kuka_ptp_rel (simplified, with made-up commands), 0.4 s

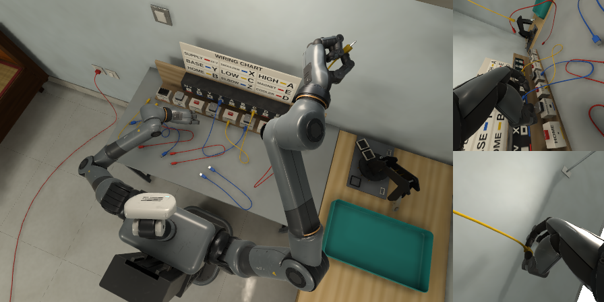R joints -15 141 64 85 78 -47 -24, 551 -265 1665, 81 -58 -4, 57 79 23, 1, tips 17 32 108, 25 54 109, 6 45 63, -14 43 56. L joints 8 58 -6 133 68 -59 -40, 536 197 1006, 54 0 -84, -23 96 -15, 15, tips 18 -24 108, 26 -68 109, 6 -43 74, -13 -40 66. Torso joints 646. Base. Camera 95 -193 2108, 31 14 -94, 41 -91 0

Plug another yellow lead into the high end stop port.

R: PTP_REL {A1 0.10, A2 -0.44, A3 -0.19, A4 0.89, A5 -0.58, A6 0.01, A7 0.66}
R: GRIP(0.0)
L: GRIP(15.4)
